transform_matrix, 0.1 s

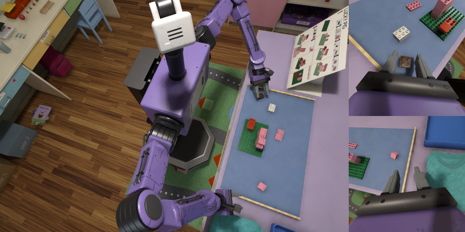R 429 -346 146, 66 24 -71, 34 -94 0, 40. L 431 268 48, 44 -59 -67, -80 -60 0, 48. Base. Camera 258 -362 1077, -24 30 -92, 92 36 -13
right matrix: 0.666 0.340 0.664 0.429 0.239 -0.941 0.241 -0.346 0.706 -0.002 -0.708 0.146; gripper: 0.040
left matrix: 0.403 -0.800 0.444 0.431 -0.537 -0.600 -0.593 0.268 0.741 0.001 -0.672 0.048; gripper: 0.048
base: 0.000 0.000 0.000

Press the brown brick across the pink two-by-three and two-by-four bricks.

left matrix: 0.415 -0.785 0.460 0.431 -0.527 -0.620 -0.581 0.268 0.741 -0.001 -0.671 0.034
